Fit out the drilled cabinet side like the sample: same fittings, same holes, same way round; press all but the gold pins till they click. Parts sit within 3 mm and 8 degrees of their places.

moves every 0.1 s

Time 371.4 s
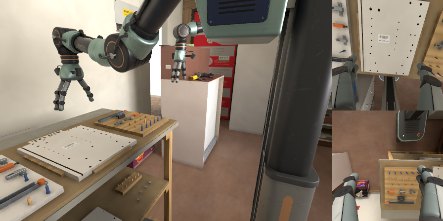C517 R519529497500600500459500409126t500425646i512574647m488574647e595453511 L412544421500600500541500591126t500575645i512426647m488426647e476497374

R500499498 L499499498t500499500i500501500m500501500
L498499496t500491500i500509500m500509500
L497500496t500488500i500512500m500512500
L498500497t500489500i500511500m500511500
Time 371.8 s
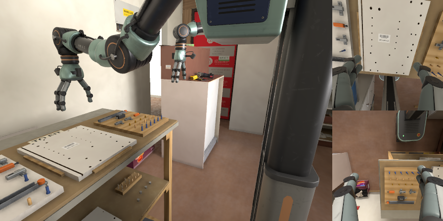C517 R519529497500600500459500409126t500425646i512574647m488574647e595454511 L412544420500600500541500591112t500565646i512436647m488436647e477498374

Lt500492500i500511500m500511500
Lt500493500i500511500m500511500
Lt500494500i500511500m500511500
Lt500494500i500511500m500511500
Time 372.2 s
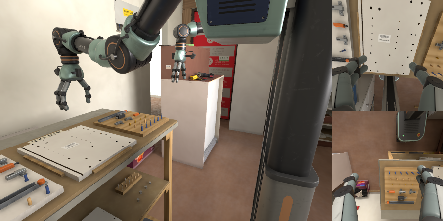C517 R519529497500600500459500409126t500425646i512574647m488574647e595454511 L412544420500600500541500591091t500557646i512449647m488449647e477498374

Lt500494500i500511500m500511500
L499498498t500493500i500511500m500511500
L498497497t500492500i500511500m500511500
Lt500491500i500512500m500512500
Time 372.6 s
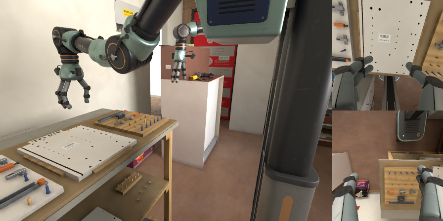C517 R519529497500600500459500409126t500425646i512574647m488574647e595454511 L412544420500600500541500591070t500549646i512461647m488461647e477498374

Lt500491500i500512500m500512500
Lt500491500i500512500m500512500
Lt500491500i500513500m500513500
Lt500489500i500512500m500512500
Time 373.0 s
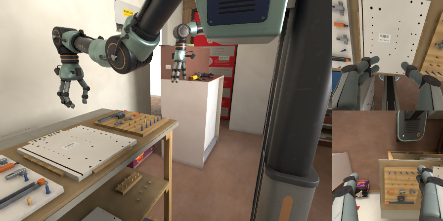C517 R519529497500600500459500409126t500425646i512574647m488574647e595454511 L412544419500600500541500591045t500538646i512476647m488476647e477498374

Lt500488500i500506500m500506500
Lt500487499i500505499m500505499
Lt500487499
Lt500494498i500507498m500507498
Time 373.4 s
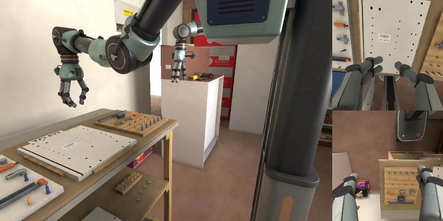C517 R519529497500600500459500409126t500425646i512574647m488574647e595454511 L412544419500600500541500591024t500523645i512482646m488482646e477498374

Lt500482492i500516494m500516494
Lt500498500i500501500m500501500
L495500497500502500500t500487497i500507498m500507498
L486501495501503500500t500506504i500493503m500493503
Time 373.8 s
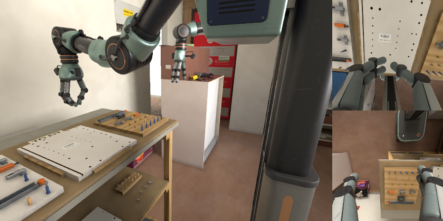C517 R519529497500600500459500409126t500425646i512574647m488574647e595454511 L412544418500600500543500590005t500512642i512490644m488490644e477498374

L477503491501505500500t500504502i500493502m500493502
L471504487501507501500t500507503
L467505483501508501500i500496501m500496501
L466506479501509501500
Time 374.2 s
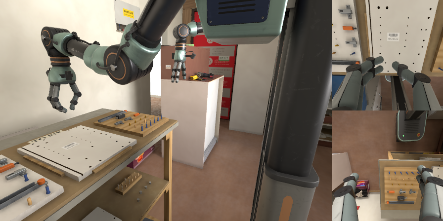C517 R519529497500600500459500409126t500425646i512574647m488574647e595454511 L409546405498600500551501586019t500519645i512483646m488483646e478504367

L466508473501510501500
L469509469501510502500
L471510463501511502500
R500498497 L476509461502511501500
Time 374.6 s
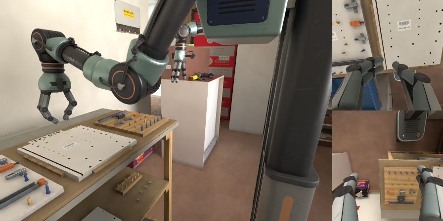C517 R519529497500600500459500409126t500425646i512574647m488574647e595454511 L412549390495600500562503578019t500519646i512483646m488483646e483514356

L479511457501511501500
L484511455501510501500
L489511456501509501500
L494510457501508501500
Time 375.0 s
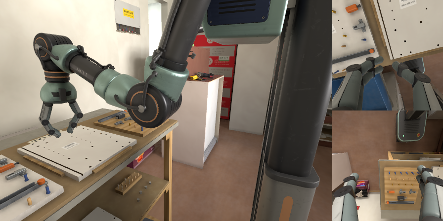C517 R519529496500600500459500409126t500425646i512574647m488574647e595454511 L423554375493600501573505568019t500519646i512483646m488483646e495524344

L496508461500507501500
L498507468500506501500
L498505477500504501500
L499502489
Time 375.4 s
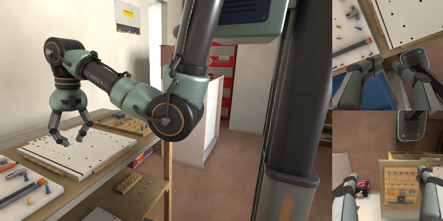C517 R519529496500600500459500409126t500425646i512574647m488574647e595454511 L434557366491600501579507562019t500519646i512483646m488483646e506528336

hold
hold
hold
hold
hold
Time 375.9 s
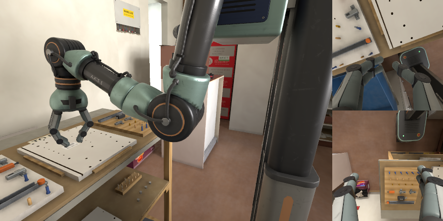C517 R519529497500600500459500409126t500425646i512574647m488574647e595454511 L434557366491600500578507562019t500519646i512483646m488483646e507528336

B501500495
B502501486
B503501475
B504501466
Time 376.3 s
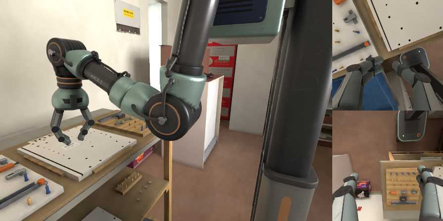C517 R522529497500600500457500410126t500425646i512574647m488574647e600454509 L433557369491600501580507560019t500519646i512483646m488483646e505528338

B505501457
B506502447
B508503439
B509503432
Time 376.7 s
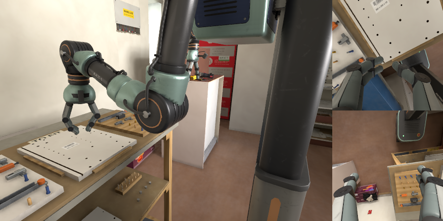C517 R539529502500600500443500418126t500425646i512574647m488574647e616454503 L431557390492600502588507546019t500519646i512483646m488483646e497528347

B509502427
B509502421
B510503419
B511503417
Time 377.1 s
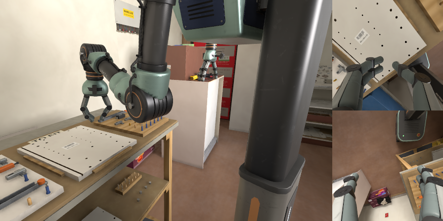C517 R563529505500600500426500432126t500425646i512574647m488574647e639454488 L434557418492600504596507526019t500519646i512483646m488483646e489528362

B511503416
B510503417
B510503418
B510502422
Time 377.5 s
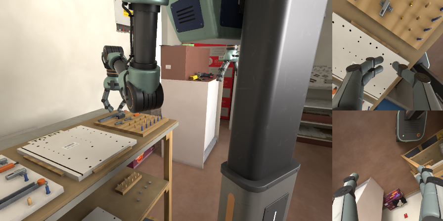C517 R591529501500600500412500452126t500425646i512574647m488574647e660454466 L444557449493600505600507502019t500519646i512483646m488483646e484528381

B509502427
B508502433
B507502439
B507502446
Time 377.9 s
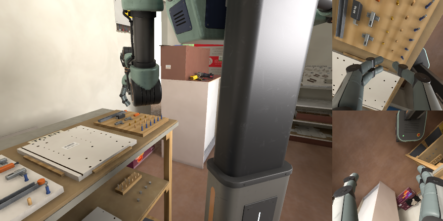C517 R612529493500600500404500471126t500425646i512574647m488574647e673454445 L458557471495600507598507482019t500519646i512483646m488483646e483528396

B506502455
B505502464
B503501474
B502501483
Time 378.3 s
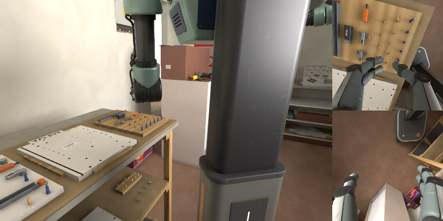C517 R623529487500600500402500482126t500425646i512574647m488574647e678454432 L467557482495600507595507471019t500519646i512483646m488483646e484528405

hold
hold
hold
hold
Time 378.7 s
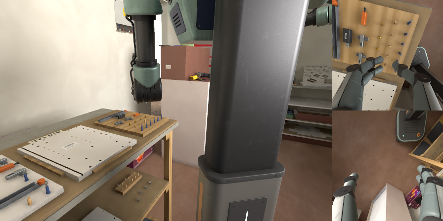C517 R624529486500600500402500483126t500425646i512574647m488574647e679454431 L468557483495600507595507470019t500519646i512483646m488483646e484528406

hold
L499501498
L496508492500502500500
L491517485501505500500
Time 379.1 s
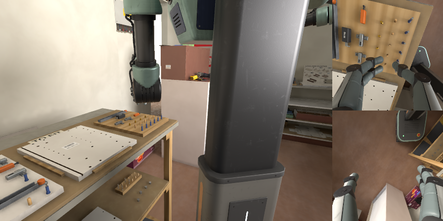C517 R624529486500600500402500483126t500425646i512574647m488574647e678454431 L467560481495600507595507468019t500519646i512483646m488483646e483528404

L486527477501508501500
L482535471501510501500
L483534472502509501500
L487527478502507500500
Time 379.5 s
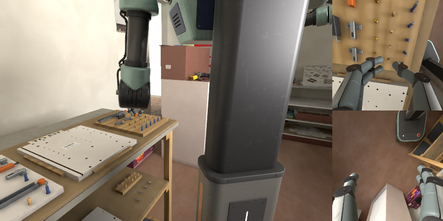C517 R624529486500600500402500483126t500425646i512574647m488574647e679454431 L461573471495599510590509457019t500519646i512483646m488483646e475529390

L492519485501505500500
L495513492
L497507496
hold
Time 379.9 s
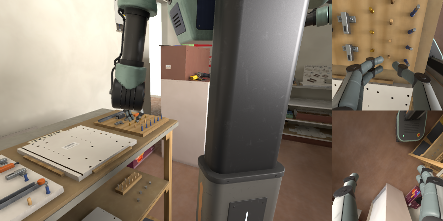C517 R624529486500600500402500483126t500425646i512574647m488574647e679454431 L459578468495599510588509454019t500519646i512483646m488483646e472529384

hold
hold
L500508499
L501518499500499500500
L501520499
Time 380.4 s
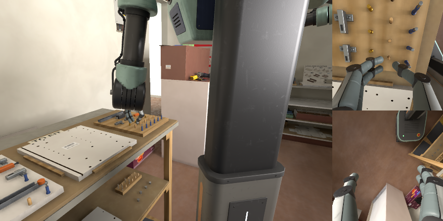C517 R624529486500600500402500483126t500425646i512574647m488574647e679454431 L459580468495599510588509454019t500519646i512483646m488483646e473529384

L500516499
L499510499
L499505499
L499501499
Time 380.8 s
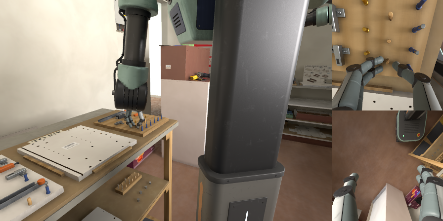C517 R624529486500600500402500483126t500425646i512574647m488574647e679454431 L459587468495599510589509455019t500519646i512483646m488483646e474529384

hold
hold
hold
hold
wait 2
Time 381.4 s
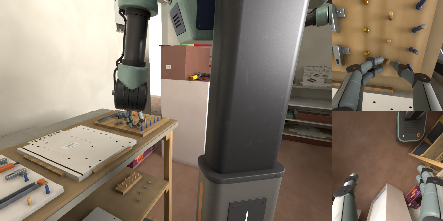C517 R624529486500600500402500483126t500425646i512574647m488574647e679454431 L459587468495599510589509454019t500519646i512483646m488483646e474529384

L499500499
hold
hold
hold
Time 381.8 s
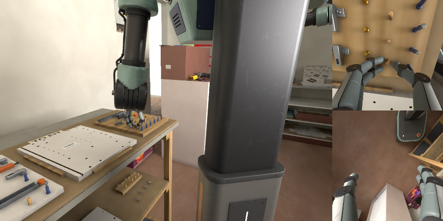C517 R624529486500600500402500483126t500425646i512574647m488574647e679454431 L459587468495599510589509454019t500519646i512483646m488483646e474529384

hold
L500500499
L500501499
hold
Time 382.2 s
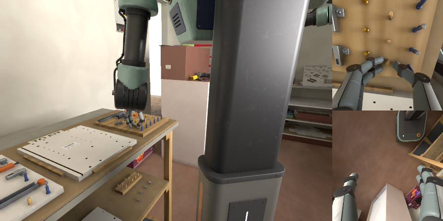C517 R624529486500600500402500483126t500425646i512574647m488574647e678454431 L459587468495599510589509454019t500519645i512483646m488483646e474529384

hold
Lt500496500i500504500m500504500
Lt500495500
Li500505500m500505500
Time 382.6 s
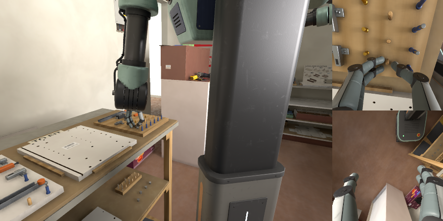C517 R624529486500600500402500483126t500425646i512574647m488574647e679454431 L459587468495599510589509454014t500516645i512485646m488485646e474529384

Lt500495500i500505500m500505500
Lt500496500i500505500m500505500
Lt500496500i500505500m500505500
L499500499t500496500i500505500m500505500
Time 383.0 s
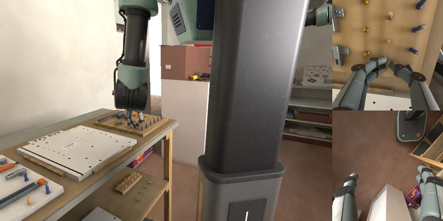C517 R624529486500600500402500483126t500425646i512574647m488574647e679454431 L459587468495599510589509454003t500511645i512491647m488491647e474529384

Lt500498500i500501500m500505500
Li500502499m500501499
Lt500495497i500505497m500502498
Lt500491495i500508496m500505497
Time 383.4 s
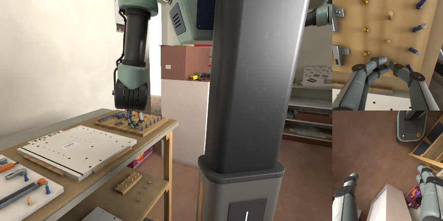C517 R624529486500600500402500483126t500425646i512574647m488574647e679454431 L459587468495599510589509455000t500509645i512491646m488495645e474529384

Lt500490495i500509496
Lt500492497
Lt500493497
hold
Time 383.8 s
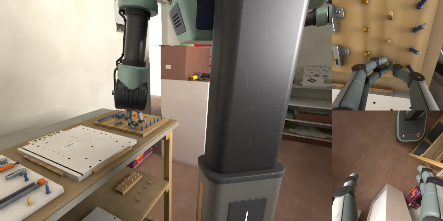C517 R624529486500600500402500483126t500425646i512574647m488574647e679454431 L459587468495599510589509454000t500508644i512491646m488497644e474529384

Li500510496m500502499
hold
Lt500494497i500508497
L499496499t500495498i500507498m500501500
L499492499t500497499i500506498m500499500
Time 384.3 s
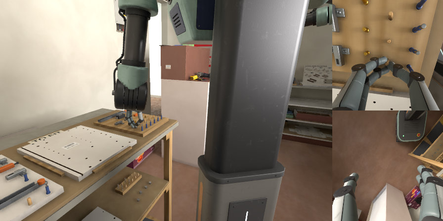C517 R624529486500600500402500483126t500425646i512574647m488574647e678454431 L459586468495599510589509454000t500508644i512491647m488497644e474529384

L499487499
L498484499t500498499i500506498m500499501
L487484494500502500500
L473487489500503500500t500498499
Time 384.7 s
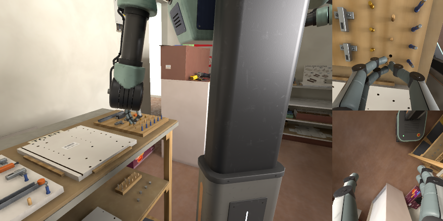C517 R624529486500600500402500483126t500425646i512574647m488574647e679454431 L456580467495599510588509453000t500509645i512491647m488496645e471528383

L457492483500506500500m500499500
L448497480500508499500i500505498
L442500478500509499500
L443500478500509500500
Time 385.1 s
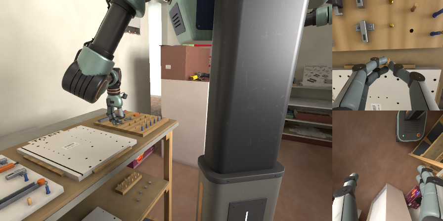C517 R623529486500600500402500483126t500425646i512574647m488574647e679454431 L434579459497599511582508444000t500509645i512491647m488495645e445518375

L444499478500510500500
L446499478500510500500
L444499478500510500500
L444499478500509500500
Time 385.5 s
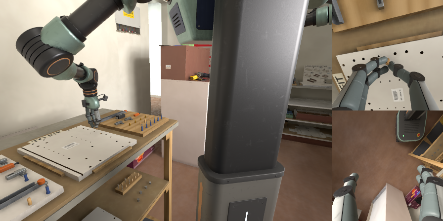C517 R624529486500600500402500483126t500425646i512574647m488574647e679454431 L411579451498599511573508432000t500509645i512491647m488495645e424499370

L444499478500509500500
L445499479500509500500
L444499479500510500500
L446499478500509500500
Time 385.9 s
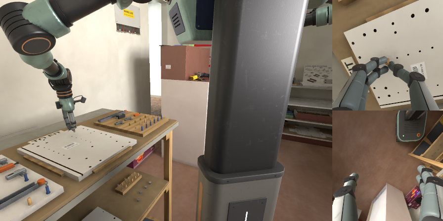C517 R624529486500600500402500483126t500425646i512574647m488574647e679454431 L388579443500599510564508423000t500509645i512491647m488495645e414485371

L445499478500510500500
L446499479499509500500
L452500481499507500500
L460502484500504501500
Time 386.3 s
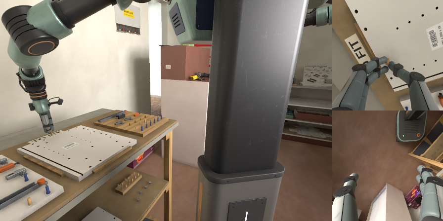C517 R623529486500600500402500483126t500425646i512574647m488574647e679454431 L367579435502599510555507417000t500509645i512491647m488495645e414486375

L473503488500502501500
L485504492
L494503496
hold
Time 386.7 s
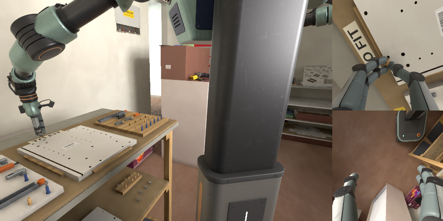C517 R623529486500600500402500483126t500425646i512574647m488574647e679454431 L361581432502600510554507416000t500509645i512491647m488495645e415489380

Lt500498499
hold
hold
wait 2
L501498499
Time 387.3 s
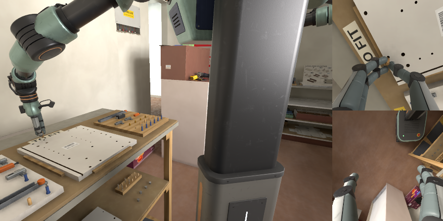C517 R623529486500600500402500483126t500425646i512574647m488574647e679454431 L361581432502600510554507416000t500509645i512492647m488495645e415489380

hold
hold
hold
L500502500501501498500
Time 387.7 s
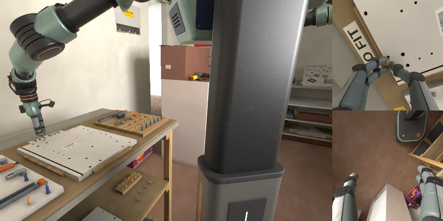C517 R624529486500600500402500483126t500425646i512574647m488574647e679454431 L361581432501600510554507416000t500509645i512492647m488495645e415489380

L500506501502501496500
L501507501502500497500
L501506500
hold
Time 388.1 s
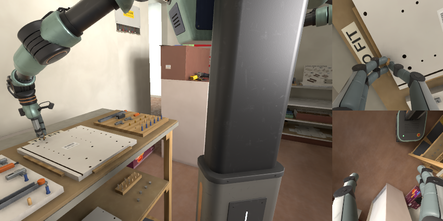C517 R623529486500600500402500483126t500425646i512574647m488574647e679454431 L361584433505599512554507416000t500509645i512492647m488495645e416492383

hold
hold
L501501499
L501502499
L501502499
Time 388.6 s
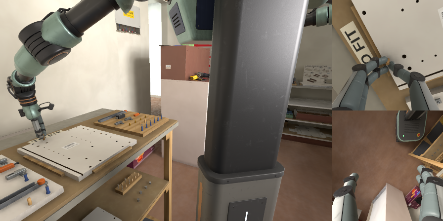C517 R624529486500600500402500483126t500425646i512574647m488574647e679454431 L361585433505599512554507416000t500509645i512492647m488495645e416492384

hold
hold
hold
hold
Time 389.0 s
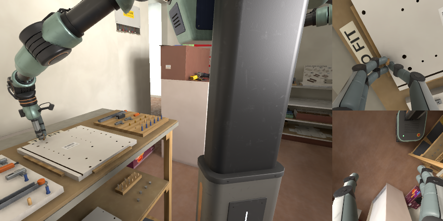C517 R624529486500600500402500483126t500425646i512574647m488574647e679455431 L361585433505599512554507416000t500509645i512492647m488495645e416493384

L500500499
hold
hold
hold
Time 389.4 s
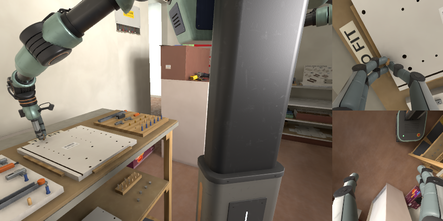C517 R624529486500600500402500483126t500425646i512574647m488574647e679455431 L361585433505599512554507416000t500509645i512492647m488495645e416493384

Lt500499500i500503499
Lt500501500i500501500
Lt500502500i500498500m500498500
Lt500503500i500497500m500497500
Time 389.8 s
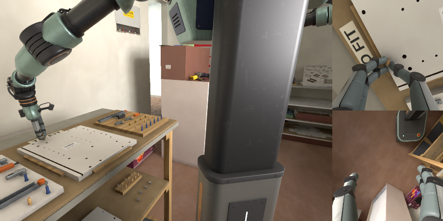C517 R624529486500600500402500483126t500425646i512574647m488574647e679455431 L361585433505599512554507416001t500510645i512491647m488495645e416493384

Lt500504500i500496500m500495500
Lt500505500i500494500m500492501
Lm500493501
Lm500494501
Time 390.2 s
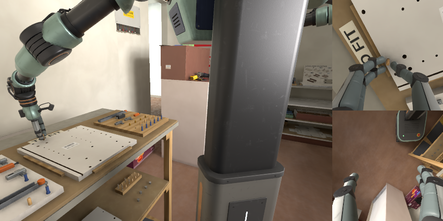C517 R623529486500600500402500483126t500425646i512574647m488574647e679455431 L361585433505599512554507416012t500515645i512485647m488488646e416493384

hold
Lt500501501
L501498499
L501497499
